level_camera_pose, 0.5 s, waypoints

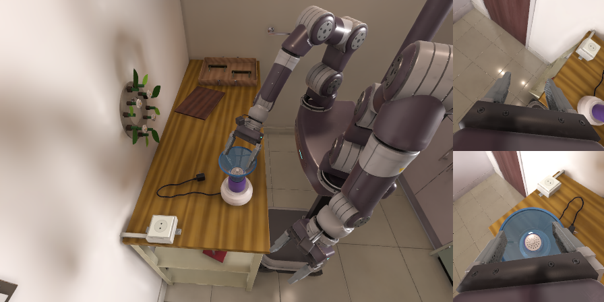R 33 647 540, -42 72 -55, -80 0 60, 94. L 140 621 167, -52 82 -26, -44 1 90, 70. Base. Camera 897, -1 75 66, 100 1 0
R508662385458572445420500560094 L535655292448582474456501590070 B500500500

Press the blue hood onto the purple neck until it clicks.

R508670385458572445420499560094 L535655291
